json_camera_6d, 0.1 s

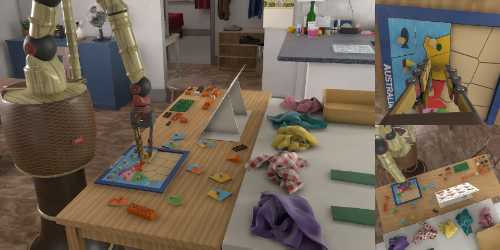R -173 110 1537, 2 92 38, 98 5 -18, 25. Base. Camera 725, -3 -92 -38
{"arm": {"position": [-0.173, 0.110, 1.537], "rotation": [0.182, -0.378, 0.908, 0.983, 0.048, -0.177], "gripper": 0.025}, "base": [0.000, 0.000, 0.000]}

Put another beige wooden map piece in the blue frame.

{"arm": {"position": [-0.167, 0.081, 1.518], "rotation": [0.195, -0.376, 0.906, 0.981, 0.051, -0.189], "gripper": 0.025}, "base": [0.000, 0.000, 0.000]}
